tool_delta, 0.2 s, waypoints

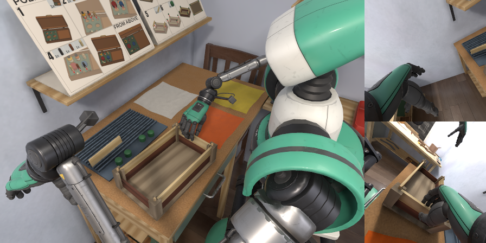R 47 697 730, -12 98 -14, -61 -19 -77, 23, tips 15 28 124, 21 66 125, 4 66 126, -13 66 121, -28 69 109. L -288 474 316, 0 100 0, 94 0 -33, 96, tips 15 12 123, 21 -106 124, 4 -106 125, -13 -107 122, -28 -104 102. Base. Camera 1585, 0 65 76, 100 0 0

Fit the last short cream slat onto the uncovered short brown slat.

R501502495500500500501t500499500i500500500r500500500l500500500 L500500500 B500500500
